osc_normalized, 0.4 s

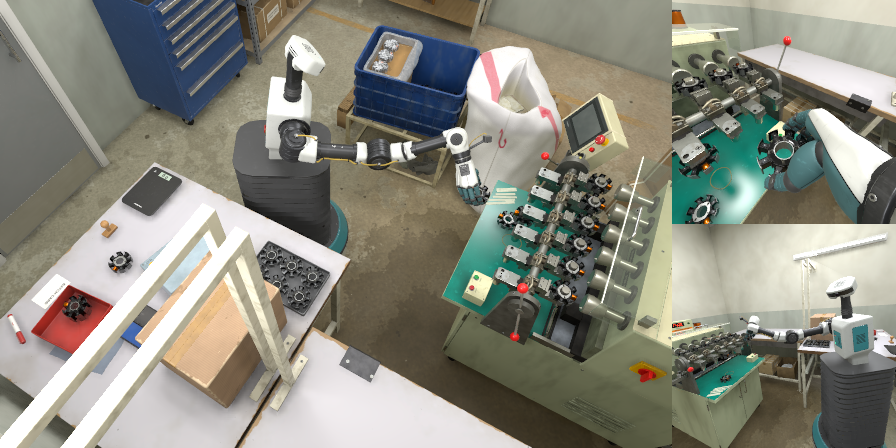R 752 -347 1039, 52 -12 -85, -14 -99 5, 80, tips 15 2 125, 21 96 125, 4 97 125, -13 90 122, -27 92 108. Base. Camera 231 -1379 2469, -1 53 -85, 100 1 0

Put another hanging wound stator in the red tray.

[-0.005, 0.000, 0.003, 0.000, 0.000, 0.000, -0.35, 0.000, 0.000, 0.000, 0.000, 0.000, 0.000, 0.000, 0.000, 0.000, 0.000, 0.000, 0.000, 0.000, 0.000, 0.000, -0.637, 0.313, -0.197]
